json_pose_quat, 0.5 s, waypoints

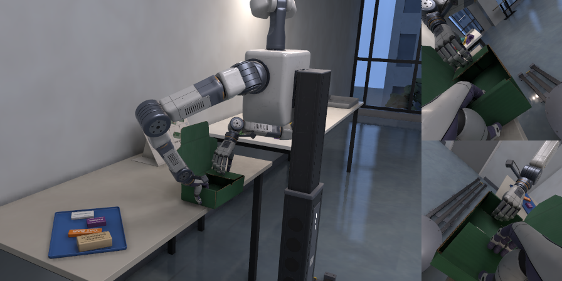R 292 -99 876, 2 3 -100, -1 100 3, 40, tips 15 19 124, 21 74 125, 4 74 125, -12 74 122, -27 77 109. L 288 117 808, 0 -20 -98, 2 98 -20, 19, tips 15 -32 123, 20 -66 125, 4 -66 124, -12 -67 121, -28 -66 109. Base. Camera -541 1512 1509, 48 -84 -26, -86 -50 3
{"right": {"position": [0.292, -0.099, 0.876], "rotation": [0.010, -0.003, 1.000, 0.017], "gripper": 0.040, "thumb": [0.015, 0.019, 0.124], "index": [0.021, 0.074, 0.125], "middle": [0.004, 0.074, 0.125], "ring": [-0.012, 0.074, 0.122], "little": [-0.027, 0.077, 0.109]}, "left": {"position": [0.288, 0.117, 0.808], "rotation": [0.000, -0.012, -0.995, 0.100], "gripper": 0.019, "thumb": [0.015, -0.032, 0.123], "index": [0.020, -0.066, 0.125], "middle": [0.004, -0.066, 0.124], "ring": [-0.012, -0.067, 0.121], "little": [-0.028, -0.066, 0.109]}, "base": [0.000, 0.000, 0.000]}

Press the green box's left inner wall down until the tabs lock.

{"right": {"position": [0.289, -0.099, 0.864], "rotation": [0.003, -0.002, 1.000, 0.026], "gripper": 0.042, "thumb": [0.018, 0.017, 0.125], "middle": [0.004, 0.075, 0.125], "ring": [-0.012, 0.075, 0.122], "little": [-0.028, 0.076, 0.109]}, "left": {"position": [0.289, 0.119, 0.811], "rotation": [0.000, -0.011, -0.996, 0.087], "gripper": 0.000, "thumb": [0.019, -0.067, 0.107], "index": [0.020, -0.042, 0.117], "middle": [0.004, -0.055, 0.121], "ring": [-0.012, -0.065, 0.120], "little": [-0.028, -0.064, 0.109]}}
